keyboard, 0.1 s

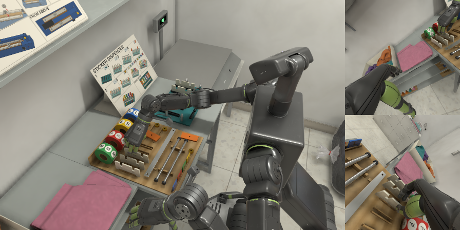R -161 934 786, -24 97 9, -39 -1 -92, 16, tips 15 32 125, 24 63 126, 7 63 126, -9 40 66, -21 39 59. L -49 773 378, 1 100 0, 95 -1 -31, 96, tips 15 12 123, 21 -106 124, 4 -106 125, -13 -107 122, -28 -104 102. Base. Camera 1792, 0 68 73, 100 0 0

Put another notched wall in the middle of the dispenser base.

R> f4 x1
